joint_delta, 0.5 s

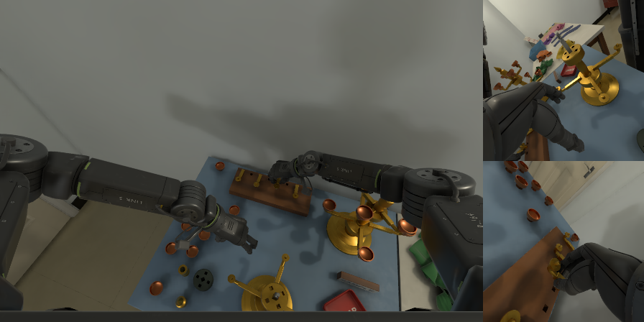R joints 56 30 -98 60 -69 23 112, 545 -132 76, 13 -5 -99, 31 95 0, 8, tips 13 29 104, 20 49 105, 5 49 106, -8 34 49, -18 34 44. L joints 72 36 -117 117 -109 30 157, 294 19 182, 0 0 -100, 26 96 0, 76, tips 13 5 104, 20 -83 105, 5 -84 105, -8 -34 55, -18 -33 50. Torso joints 932. Base. Head 0 54. Camera 127 0 791, 58 0 -81, 0 -100 0

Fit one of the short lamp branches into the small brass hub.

R588618432775448569540492t502513496i499494498m500494497r500501499l500501499 L500500500500500500500501t500501500m500500500r500500500l500500499 B500500500 E501500
